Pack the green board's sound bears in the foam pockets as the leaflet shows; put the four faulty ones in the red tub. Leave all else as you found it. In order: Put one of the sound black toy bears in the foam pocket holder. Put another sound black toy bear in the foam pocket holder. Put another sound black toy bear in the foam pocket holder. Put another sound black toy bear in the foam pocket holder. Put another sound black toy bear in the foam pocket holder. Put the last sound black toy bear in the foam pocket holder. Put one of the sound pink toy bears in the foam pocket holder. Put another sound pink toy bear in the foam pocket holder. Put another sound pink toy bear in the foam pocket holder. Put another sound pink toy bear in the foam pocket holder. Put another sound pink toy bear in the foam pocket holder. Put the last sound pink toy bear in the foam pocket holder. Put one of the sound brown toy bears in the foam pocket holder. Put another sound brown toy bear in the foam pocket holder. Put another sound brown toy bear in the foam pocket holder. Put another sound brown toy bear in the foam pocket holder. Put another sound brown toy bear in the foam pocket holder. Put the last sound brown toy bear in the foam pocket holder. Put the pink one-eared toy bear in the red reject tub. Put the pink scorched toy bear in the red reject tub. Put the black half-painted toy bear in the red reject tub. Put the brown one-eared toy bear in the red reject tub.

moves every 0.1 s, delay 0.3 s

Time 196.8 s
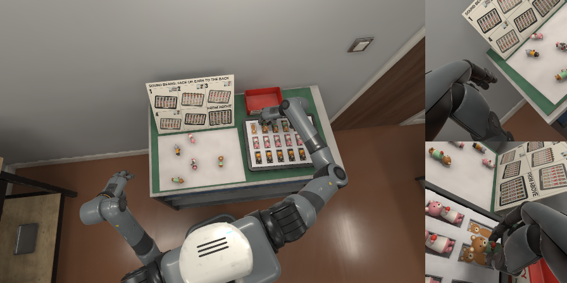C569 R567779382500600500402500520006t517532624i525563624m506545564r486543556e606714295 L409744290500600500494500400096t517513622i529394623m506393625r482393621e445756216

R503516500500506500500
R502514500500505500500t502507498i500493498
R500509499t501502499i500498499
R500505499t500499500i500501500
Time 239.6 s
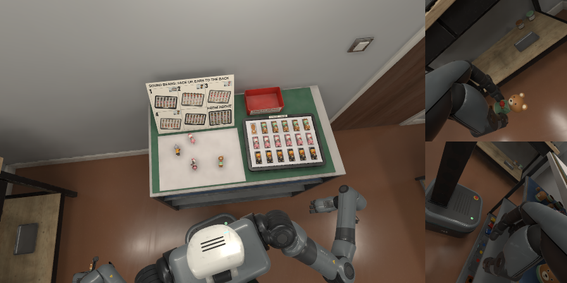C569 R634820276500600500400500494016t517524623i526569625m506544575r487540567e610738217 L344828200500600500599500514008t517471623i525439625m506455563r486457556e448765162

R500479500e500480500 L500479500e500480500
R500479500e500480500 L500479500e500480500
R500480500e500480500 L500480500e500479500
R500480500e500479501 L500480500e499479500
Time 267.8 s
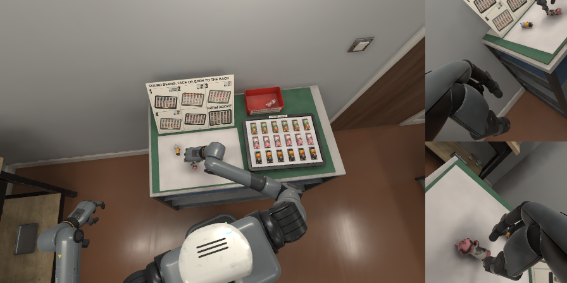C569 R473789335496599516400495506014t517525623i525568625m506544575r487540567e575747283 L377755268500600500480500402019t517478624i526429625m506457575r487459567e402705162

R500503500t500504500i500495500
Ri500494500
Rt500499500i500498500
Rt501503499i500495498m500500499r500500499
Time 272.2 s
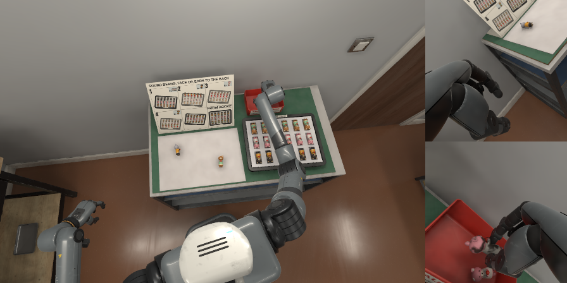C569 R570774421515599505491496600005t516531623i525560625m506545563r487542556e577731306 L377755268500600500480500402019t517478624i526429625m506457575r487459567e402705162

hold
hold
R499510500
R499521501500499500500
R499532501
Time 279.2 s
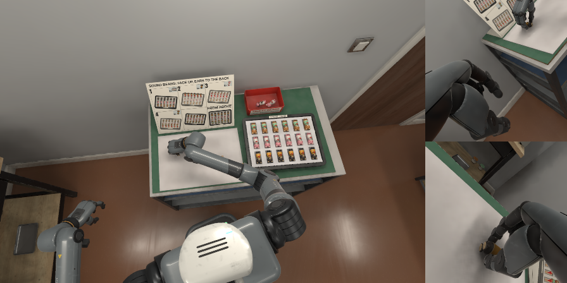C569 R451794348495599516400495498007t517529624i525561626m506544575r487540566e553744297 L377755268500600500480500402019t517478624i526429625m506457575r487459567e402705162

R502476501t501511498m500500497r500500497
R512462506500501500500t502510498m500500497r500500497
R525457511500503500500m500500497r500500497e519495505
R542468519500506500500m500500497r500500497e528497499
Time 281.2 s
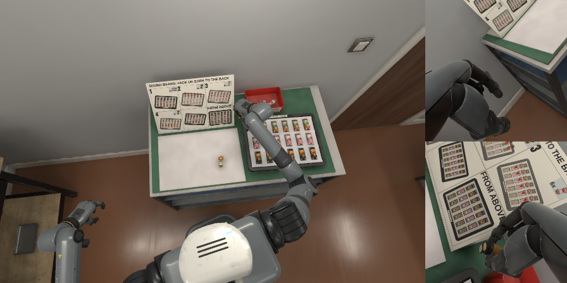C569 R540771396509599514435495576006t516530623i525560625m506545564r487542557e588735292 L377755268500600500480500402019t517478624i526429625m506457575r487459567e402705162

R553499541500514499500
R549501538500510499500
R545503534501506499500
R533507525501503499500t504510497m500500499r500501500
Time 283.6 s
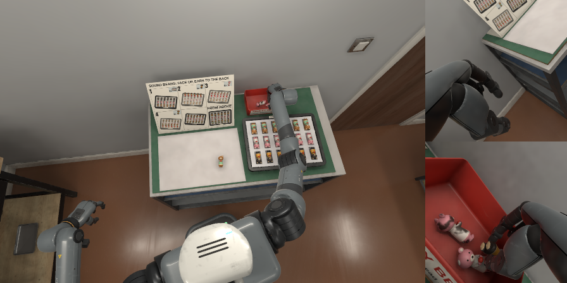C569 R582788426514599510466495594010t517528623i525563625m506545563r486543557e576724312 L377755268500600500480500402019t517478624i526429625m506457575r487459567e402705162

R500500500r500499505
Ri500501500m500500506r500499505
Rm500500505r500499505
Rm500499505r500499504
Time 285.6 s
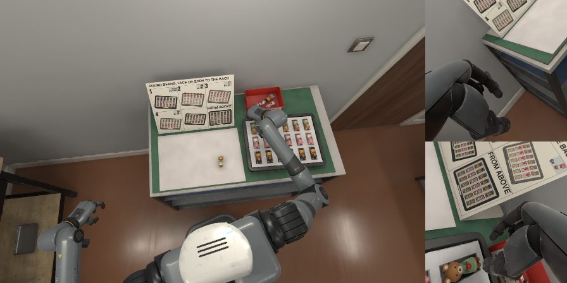C569 R546777380507598517424495564017t517523624i526569625m506544575r487540567e598736276 L377755268500600500480500402019t517478624i526429625m506457575r487459567e401705162

R458506447499482501500
R460506449499485501500e498506485
R465505455499490500500e494508485
R474504467499495500500
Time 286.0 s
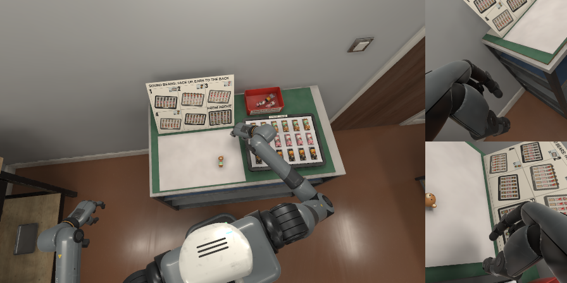C569 R528779358502598518409495540017t517523624i526569625m506544575r487540567e601736269 L377755268500600500480500402019t517478624i526429625m506457575r487459567e402705162

R483502480
R492502490
hold
R500500500
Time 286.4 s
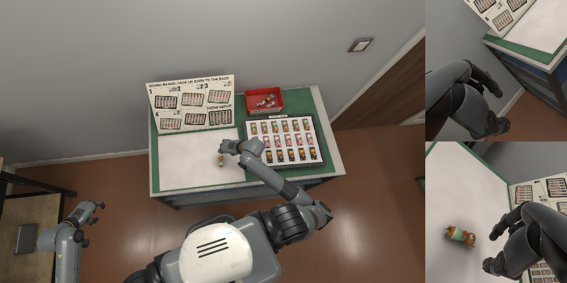C569 R514781341500598517404495529017t517523624i526569625m506544575r487540567e598739263 L377755268500600500480500402019t517478624i526429625m506457575r487459567e402705162

hold
R499501499
R494505492
R490511486
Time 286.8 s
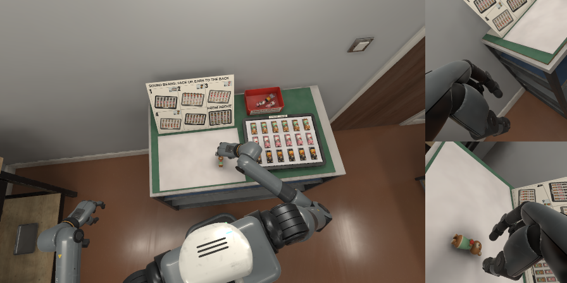C569 R513781340500599517404495529017t517523624i526569625m506544575r487540567e598739263 L377755268500600500480500402019t517478624i526429625m506457575r487459567e402705162

R489514484
R491516487
R495519493
R499520498t500505500i499496500
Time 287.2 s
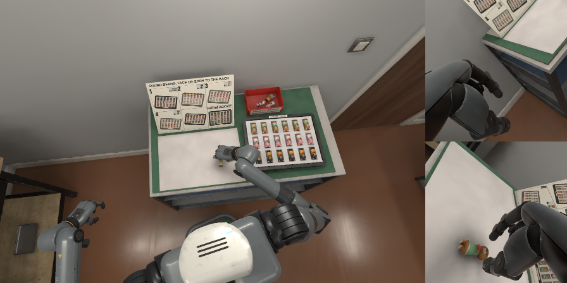C569 R510785335500599517404495529017t517523624i526569625m506544575r487540567e596741260 L377755268500600500480500402019t517478624i526429625m506457575r487459567e402705162

R501516500t500507500i499494500
R500511500t500507500i499494500
Rt500506500i499494500
R500501500t501502499i500498499
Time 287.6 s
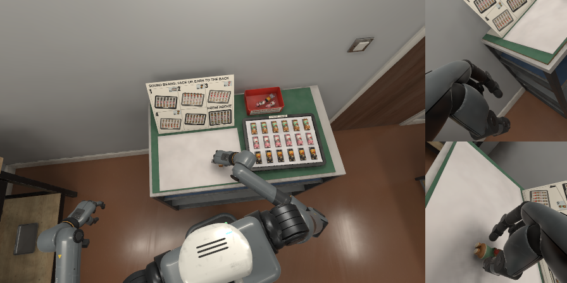C569 R509793333500599517404495529011t517527624i525566625m506544575r487540567e595742258 L377755268500600500480500402019t517478624i526429625m506457575r487459567e402705162

Rt501506498i499495498m500500499r500500499 L500500500
Rt501510497i499491497m500500497r500500497
Rt501510497i499490497
Rm500500497r500500497
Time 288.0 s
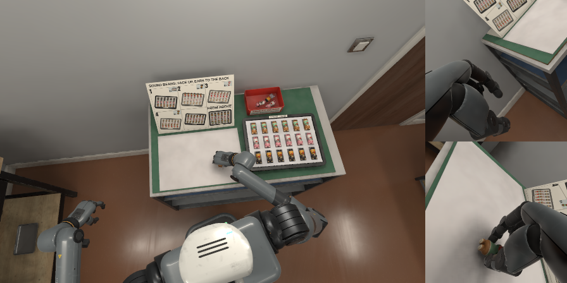C569 R508794333500599517404495529008t516529624i525563625m506544575r487540566e595743258 L377755268500600500480500402019t517478624i526429625m506457575r487459567e402705162

R500492500m500500497r500500497
R500481500m500500497r500500497
R504468507500501500500t503509498m500500497r500500497
R511458519500502500500e506494514
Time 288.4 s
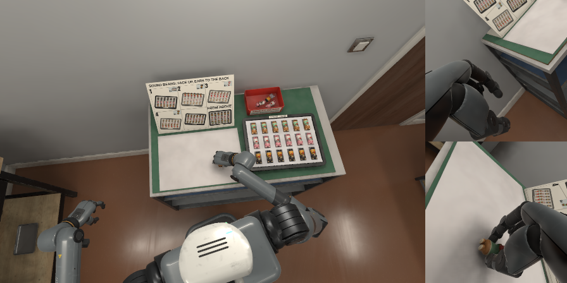C569 R509793333500599517404495529006t515531623i525563625m506544571r487540562e595742258 L377755268500600500480500402019t517478624i526429625m506457575r487459567e402705162

R520463535500506500500i499490497m500500497r500501497e504495520
R527479550500511500500t502510498i499489497m500500497e501497523
R532490559500514500500m500500497e497498524
R533493562500516500500t502511497m500501498r500501499
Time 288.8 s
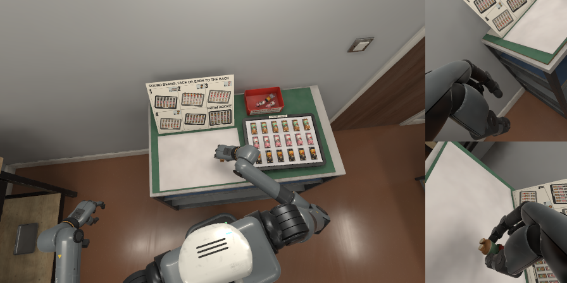C569 R513778341501598517406495533006t516530623i525562625m506544567r487540559e597740263 L377755268500600500480500402019t517478624i526429625m506457575r487459567e402705162

R533494561500516500500m500501498
R534494561500517500500
R534494560501517499500
R534495561501517499500
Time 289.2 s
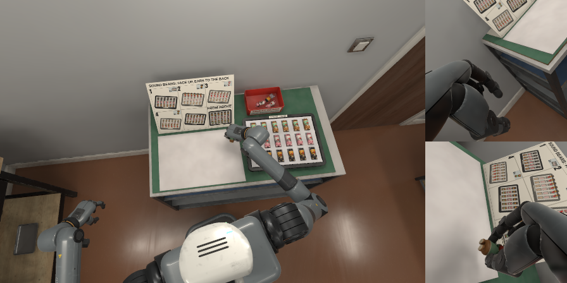C569 R527775367504599516415495553006t516531623i525562625m506545564r487542557e595739275 L377755268500600500480500402019t517478624i526429625m506457575r487459567e402705162

R533495561501517500500
R533494561501516500500
R532496558501513499500
R530499554501510499500
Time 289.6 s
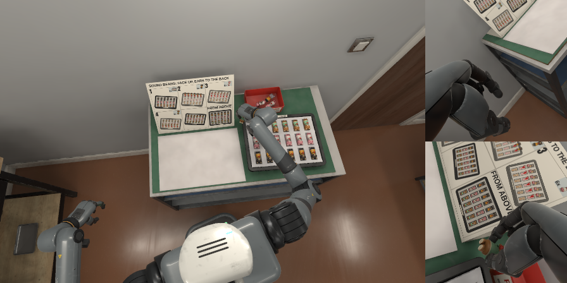C569 R542772392508599514431495572006t516531623i525562625m506545563r487542557e590737288 L377755268500600500480500402019t517478624i526429625m506457575r487459567e402705162

R524503543501506499500
R516508528
R508508514
R503504505
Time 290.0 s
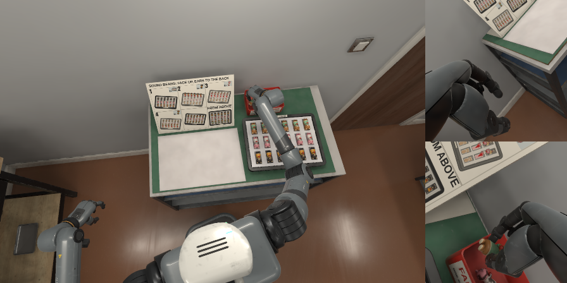C569 R554771415510599512443496582006t516531623i525562625m506545563r487542557e583730303 L377755268500600500480500402019t517478624i526429625m506457575r487459567e402705162

hold
Rt504510497i499489496r500501499
hold
R500501500
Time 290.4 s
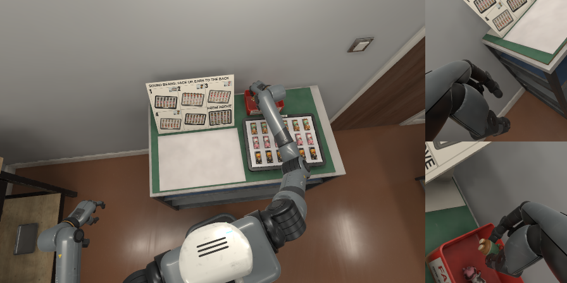C569 R556773419511599513443495582006t516531623i525562625m506545563r487542557e581729306 L377755268500600500480500402019t517478624i526429625m506457575r487459567e402705162

hold
R500501500
R500501500
hold
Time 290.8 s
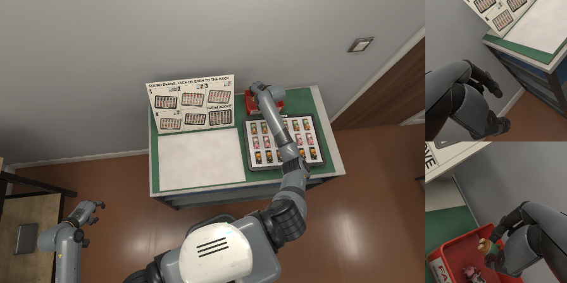C569 R556774419511599513443495582007t517530623i525562625m506545563r486543556e581729306 L377755268500600500480500402019t517478624i526429625m506457575r487459567e402705162

hold
R500507502500502500500
R501516504500503500500
R500526503500503500500
R499530501
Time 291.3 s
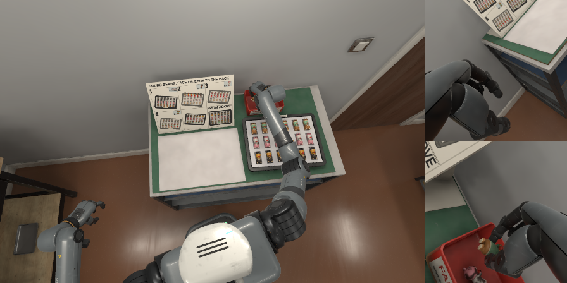C569 R556774419511598513443495582007t517530623i525562625m506545563r486543556e580729306 L377755268500600500480500402019t517478624i526429625m506457575r487459567e402705162

R500525500
R500516500t501508498i499492497
R500510499t501503499i500497499
R500505499t500499500i500501500
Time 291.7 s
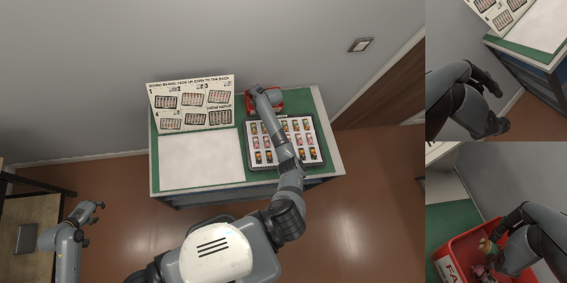C569 R556785420511599513446496584007t517530623i525562625m506545563r486543556e576731307 L377755268500600500480500402019t517478624i526429625m506457575r487459567e402705162

R500502500t500499500i500501500
Rt500498500i500502500
Rt500498500i500502500
Rt500496500i500504500
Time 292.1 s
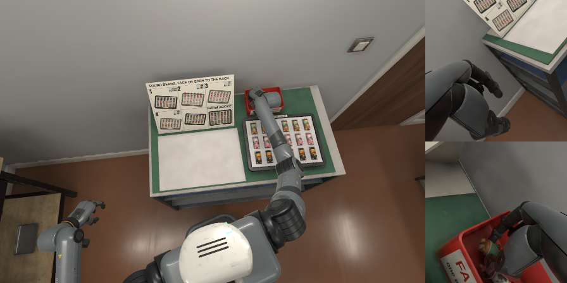C569 R556789420511599513446495584009t516529623i525563625m506545563r486543556e575731307 L377755268500600500480500402019t517478624i526429625m506457575r487459567e402705162

Rm500500501r500500501
Rt500498500m500499505r500499505
R501499499m500500506r500497506
Rm500500506r500498507
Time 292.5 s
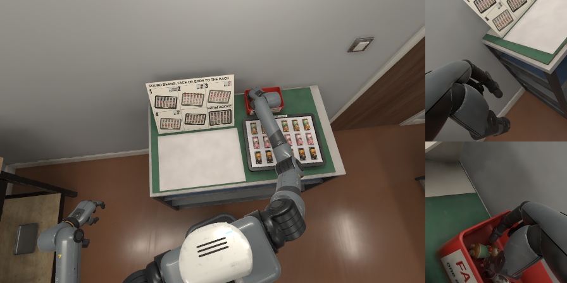C569 R556789420511599513446495584014t516525623i525567625m506545563r486543556e575731307 L377755268500600500480500402019t517478624i526429625m506457575r487459567e402705162

Rm500500506r500499505
R500499500m500500505r500500504
hold
Rm500500502
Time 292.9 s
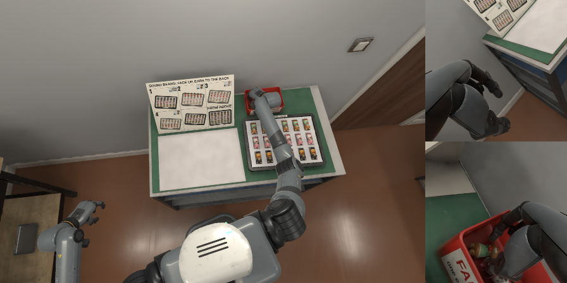C569 R556789419511599513446495584015t516524623i525568625m506544570r487540563e576731307 L377755268500600500480500402019t517478624i526429625m506457575r487459567e402705162

R500494500
R500484500
R501469499t501495500i501506500
R503453498t501492500i501508500
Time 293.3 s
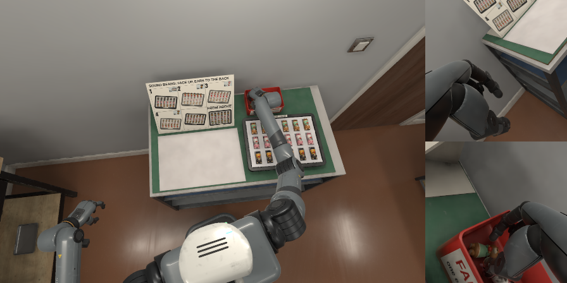C569 R556789419511599513446495584015t516524623i525568625m506544575r487540566e576731307 L377755268500600500480500402019t517478624i526429625m506457575r487459567e402705162

R514448491499498501500t500493500
R531456480498493501500
R543466473497488502500
R547474471497484502500
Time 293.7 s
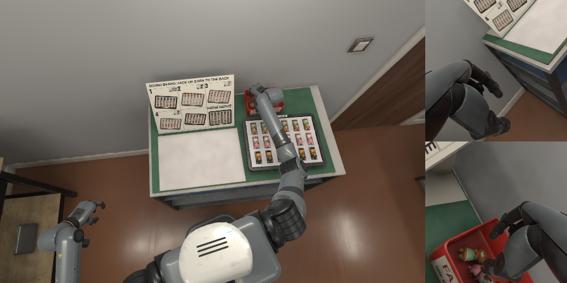C569 R557773419511598513446495584024t517519623i526574625m506544575r487540566e583728305 L377755268500600500480500402019t517478624i526429625m506457575r487459567e402705162

R547478471496482502500
R545479472496481502500
R545479472496481502500
R545480472496481502500
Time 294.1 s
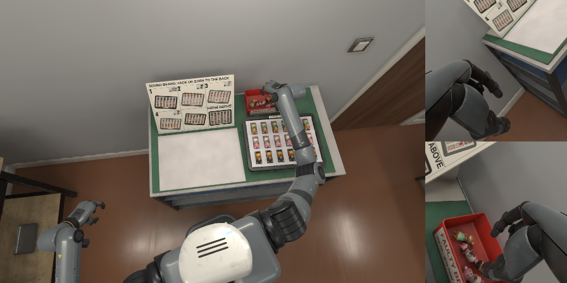C569 R575759407507599512431496572027t517517623i526576625m506544575r487540566e597722298 L378755268500600500480500402019t517478624i526429625m506457575r487459567e401705162

R546480472495482501500
R546480472495482501500
R546479471495481501500
R546479471495481500500
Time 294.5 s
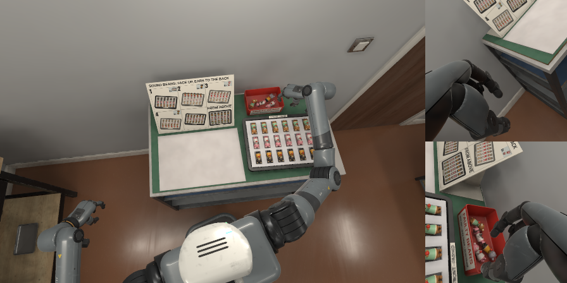C569 R594750395502600508414497551027t517517623i526576625m506544575r487540566e605714295 L377755268501600500480500402019t517478624i526429625m506457575r487459567e402705162

R545479472496484500500
R544480472496488500500
R537484476497492500500e507475501
R526488483e507481499
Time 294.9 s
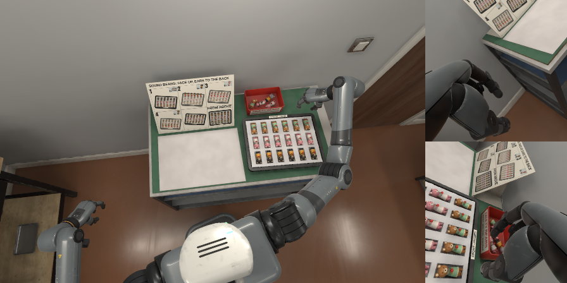C569 R613741383500600503404500526027t517517623i526576625m506544575r487540566e609704297 L378755268500600500480500402019t517478624i526429625m506457575r487459567e402705162

R516493490499498500500e503488499
hold
hold
R499500500
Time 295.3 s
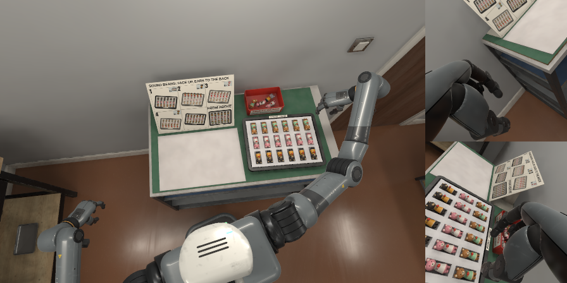C569 R627735374500600500401500517027t517517623i526576625m506544575r487540566e611696297 L378755268500600500480500402019t517478624i526429625m506457575r487459567e402705162

hold
hold
hold
hold
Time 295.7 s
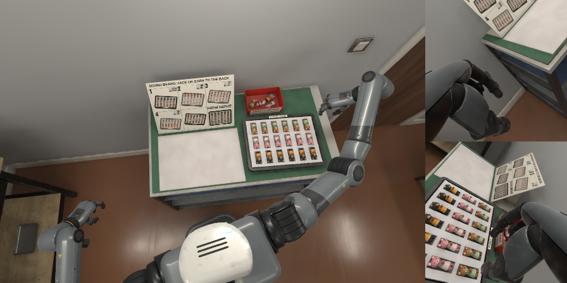C569 R627735374500600500401500516027t517517623i526576625m506544575r487540566e611696297 L377755268500600500480500402019t517478624i526429625m506457575r487459567e402705162

hold
hold
hold
hold
